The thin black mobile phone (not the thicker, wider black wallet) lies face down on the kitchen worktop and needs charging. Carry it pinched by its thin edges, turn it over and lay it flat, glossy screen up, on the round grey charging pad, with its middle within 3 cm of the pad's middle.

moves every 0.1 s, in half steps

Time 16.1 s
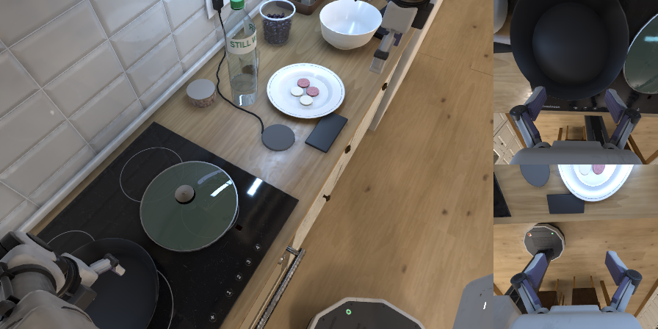C558 R572617387500600500556500583096e639538354 L424649271500600500555500583096e482558232

R501498496 L501498496
R499504496500494500500 L509498506506506500500
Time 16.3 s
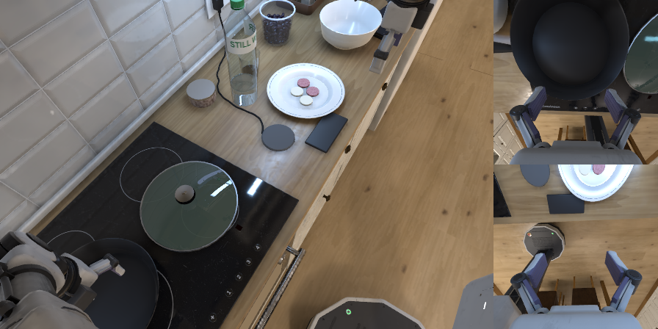C558 R571617387500600500555500583096e639538354 L424649271500600500555500583096e482558232

R494514497500486500500 L520498517514514500500
R490524499500478500500 L531496531521522501500
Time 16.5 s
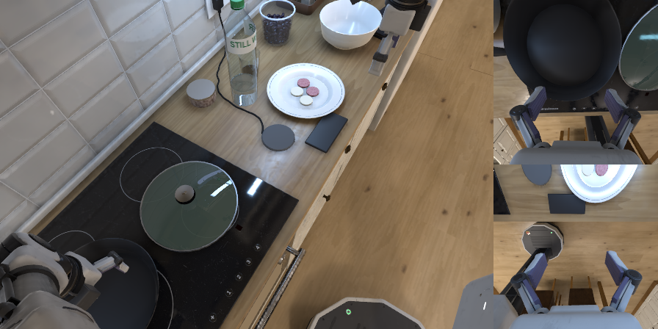C558 R571619387500600500551500586096e639538354 L427649274500600505560496580096e483557232

R489530500500472500500 L540494537527528501500
R486532500501470501500 L541494541528530500500
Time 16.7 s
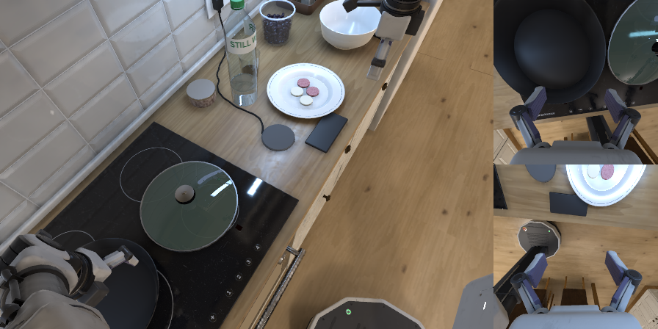C558 R569622388500600500542500591096e636539355 L430649278501599514568489573096e485554232

R486534500501468501500 L544494541530530498500
R484534499501468501500 L543494542531530500500
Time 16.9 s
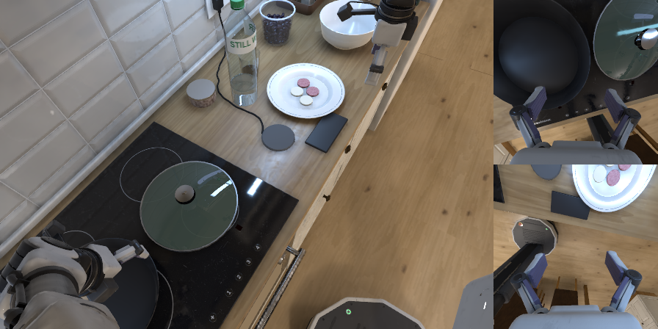C558 R568626388500600500532500595096e634539356 L435649282503597523575483564096e487552232

R486534497500468500500 L543494539530530501500
R486534497500470500500 L543494539530532501500
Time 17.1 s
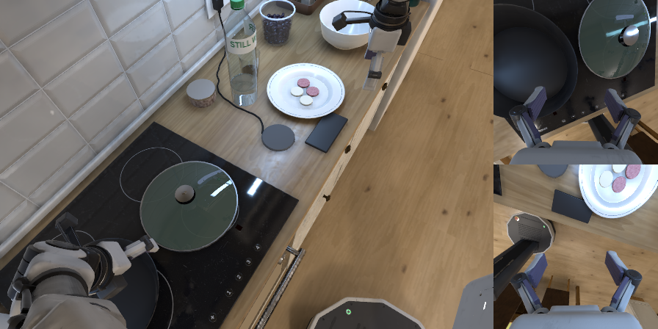C558 R566630388500600500521500598096e631540357 L439648286504595532581478555096e489550232

R486534500500470500500 L544494541531532500500
R486534500501468501500 L543494542531532500500
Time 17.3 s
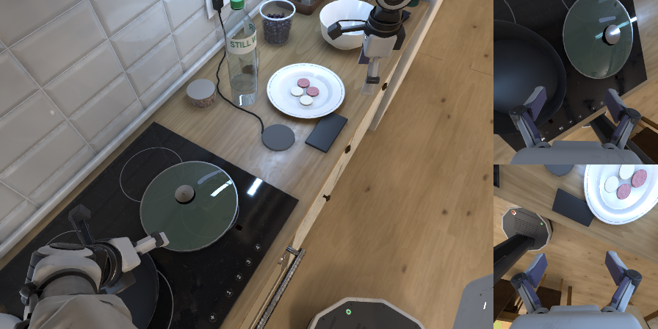C558 R565633388501600500511500599096e628540358 L443648291508591540586473543096e490549233

R486536500501468501500 L543494542530530498500
R487536499501468501500 L544492541530532498500
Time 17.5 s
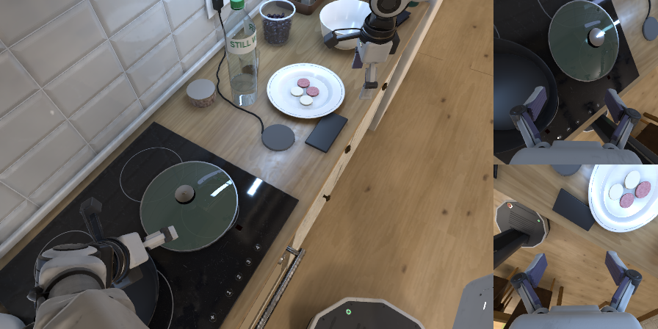C558 R563637389500600500500500600096e625541359 L447647295513587547590470532096e490549234

R487536499500468500500 L545494539531532500500
R487534499500468500500 L544494541531532500500
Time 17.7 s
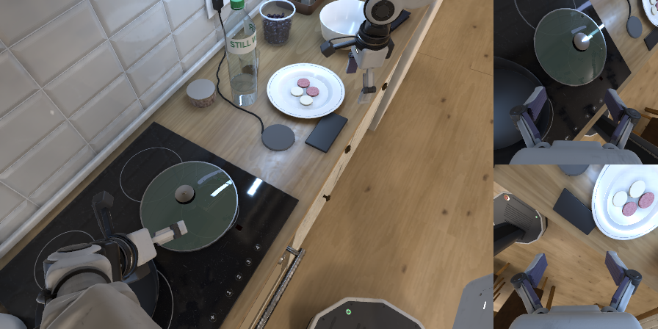C558 R562641389501600500489500599096e622542360 L451647299518582554593468519096e491550235

R487534499501468501500 L544494541533532498500
R487534499501470501500 L544492541531530497500
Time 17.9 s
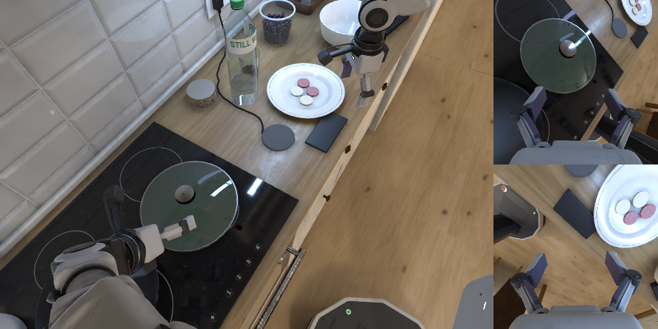C558 R560644389500600500478500598096e619543361 L455646303524577560594466506096e491551236

R487536499501470501500 L544492541531530500500
R489536500500468500500 L547492541531532500500
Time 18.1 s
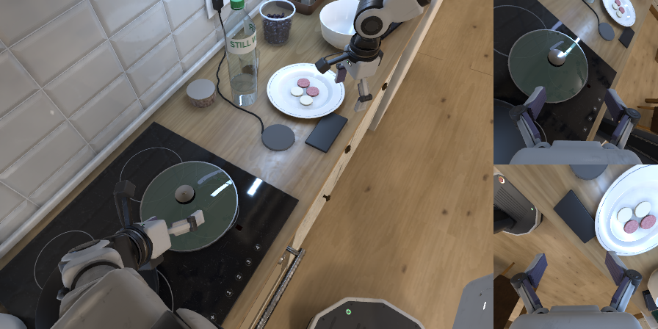C558 R559648389500600500468500595096e616544362 L459646308530571564594467493096e491553238

R490534499500468500500 L545494539531532500500
R490534499500468500500 L544492538531532500500
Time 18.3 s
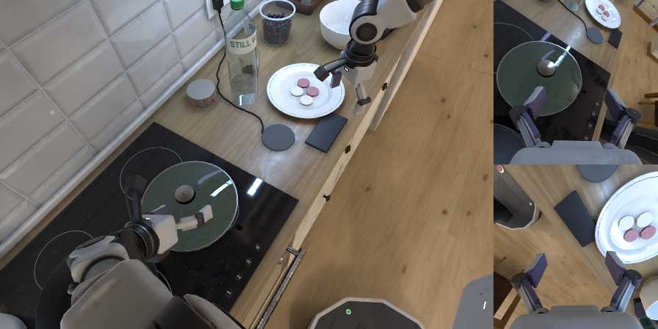C558 R558653389501600500455500589096e611546363 L465645313538563568592469477096e491557242

R487534499501468501500 L544494538531532500500
R489536500500468503500 L545492539531532500500
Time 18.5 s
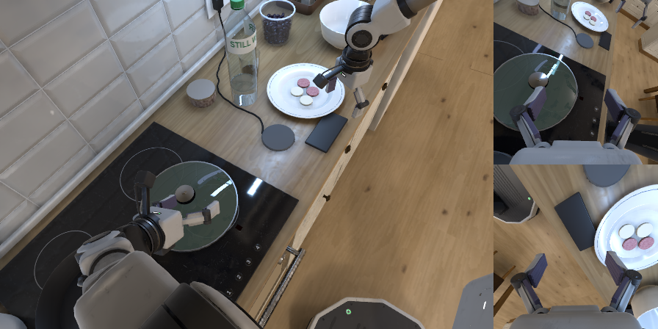C558 R557655390501600500448500585096e609547363 L468645316544558569590471467096e491558243

R489536500500470503500 L545494539530532498500
R490536499500470500500 L545492539530530498500
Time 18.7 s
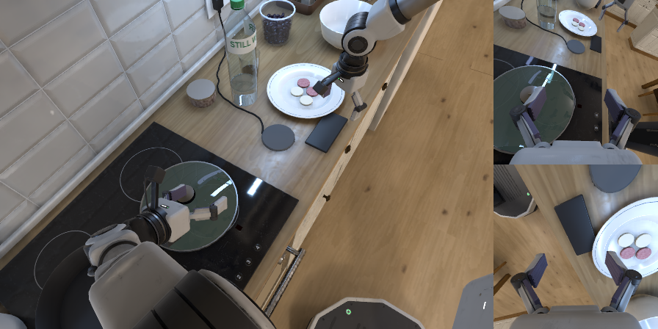C558 R555659390500600500439500580096e607548364 L472644320551552569586475455096e491562246

R490536499500468500500 L545492539530530498500
R492534497501468501500 L545492537531532500500
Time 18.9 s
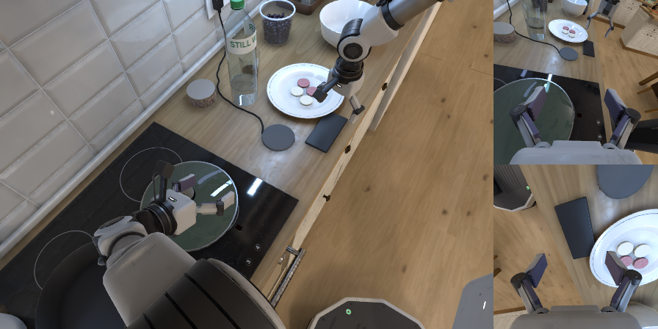C558 R554663390500600500431501572096e603550365 L476644324558545568581479445096e491566248

R492534497501470501500 L544492538531532500500
R493532499501472501500 L545492537531532500500
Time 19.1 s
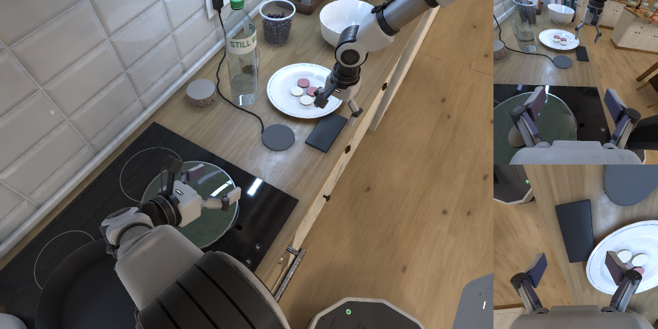C558 R553667390500600500424500565096e600552365 L481643328565538565574486435096e491570251

R493528499500474500500 L545494537530530498500
R496520499500482500500 L543494534528528500500
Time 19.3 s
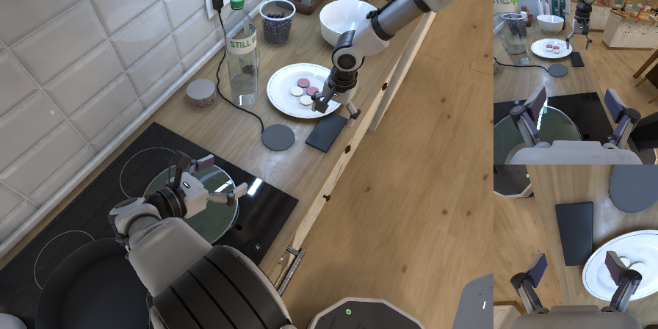C558 R553670390500600500419500558096e598554366 L485643332572532562567492426096e492576254

L538494530525524500500
L526496520518518499500
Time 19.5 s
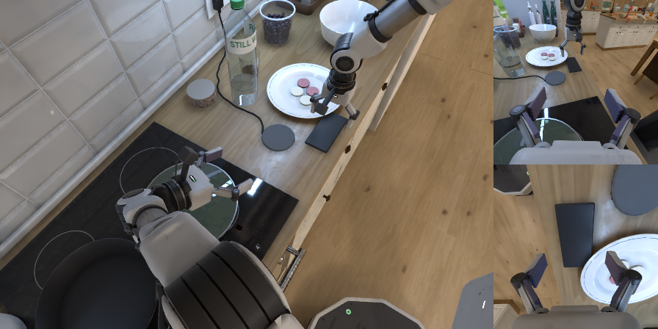C558 R552671391500600500418500557096e597555366 L488642335576528558561499421096e492580257

L514496506
hold
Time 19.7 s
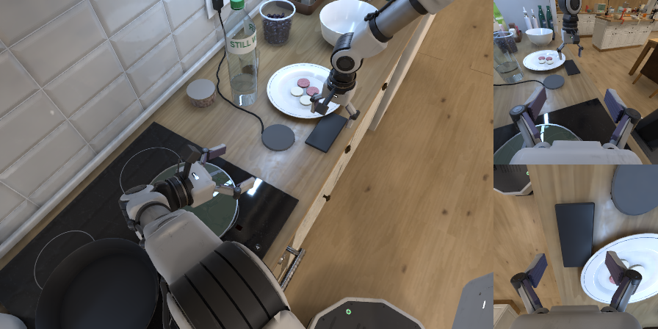C558 R553670390500600500418500557096e597554366 L489642336578526557559500419096e492583257

hold
R501498496
hold
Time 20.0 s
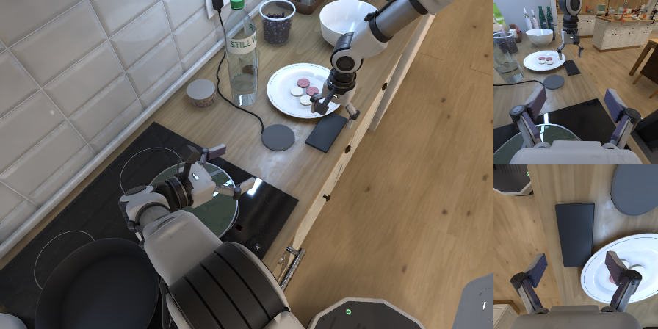C558 R552670390500600500418500557096e597554366 L489642336578526557559500419096e492583257

hold
R503496494
hold
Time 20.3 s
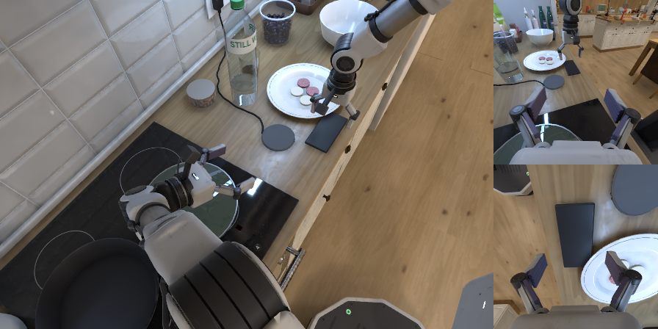C558 R553670390500600500418500557096e597554366 L489642336578526557559500419096e492583257

R503496494
hold
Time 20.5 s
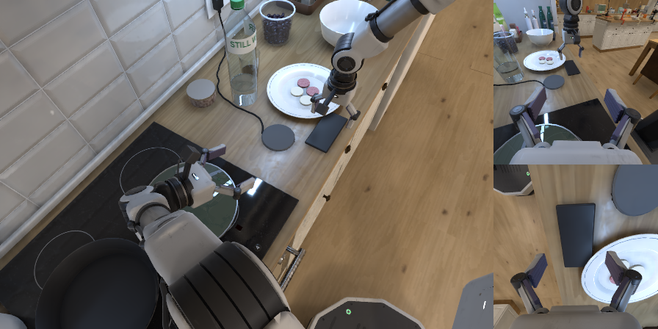C558 R553670390500600500418500557096e597554366 L489642336578526557559500419096e492583257

L501498496
hold
R500500494500500500490
R491514486
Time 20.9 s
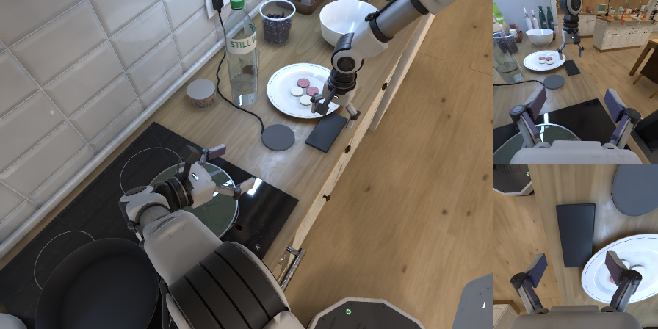C558 R553670390500600500418500557096e597554366 L489642336578526557559500419096e492583257

R484530479501498501500
R484546479
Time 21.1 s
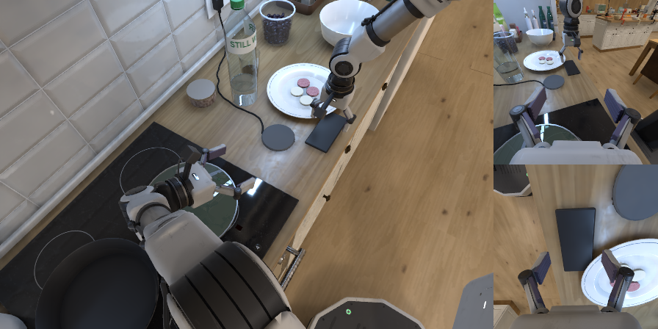C558 R551673388500600500418500557086e593555365 L489642336578526557559500419096e492583257

R490550484
R496544490
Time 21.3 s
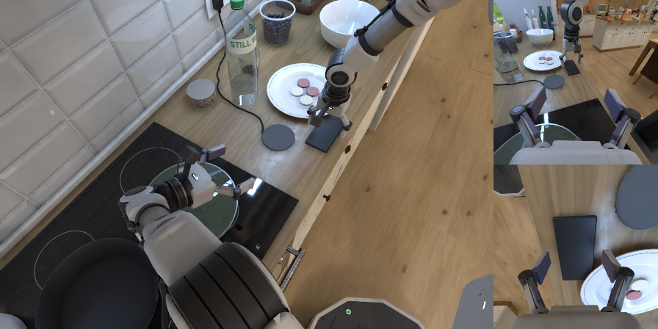C558 R550678387500600500417500556086e589558366 L489642336578526557559500419096e492583257

R500532494
R503516497
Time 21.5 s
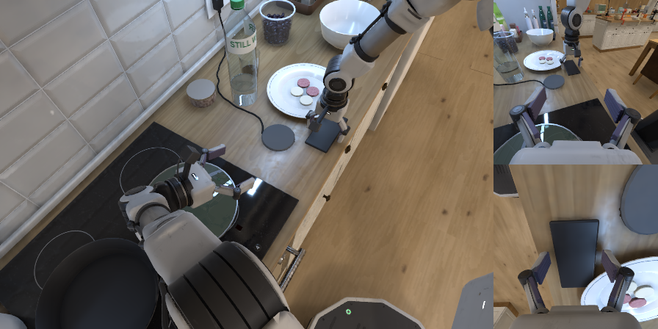C558 R549682386500600500417500556086e587560366 L489642336578526557559500419096e492583257

R503504497
hold
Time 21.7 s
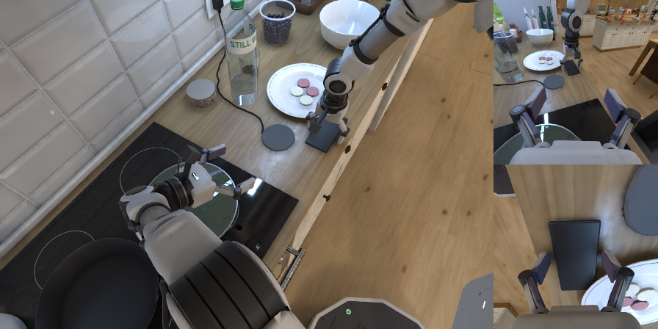C558 R550683387500600500417500556086e587561366 L489642336578526557559500419096e493583257

hold
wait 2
R503498497500500500474
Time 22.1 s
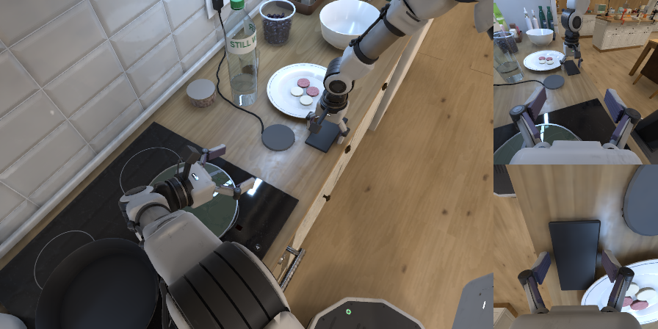C558 R549683386500600500417499556086e587561366 L489642336578526557559500419096e492583257

hold
hold
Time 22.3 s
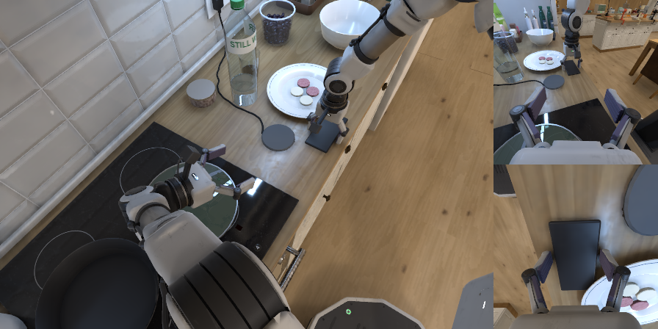C558 R550683387500600500417499556072e587561367 L489642336578526557559500419096e492583257

hold
R501498493500500500490
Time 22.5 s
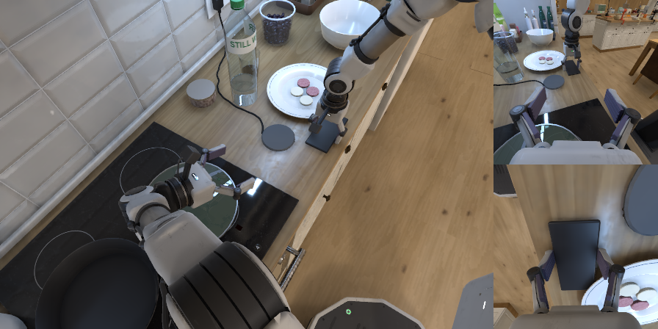C558 R550683386500600500417500556071e587561367 L489642336578526557559500419096e492583257

R503494477500500500490
R503484458
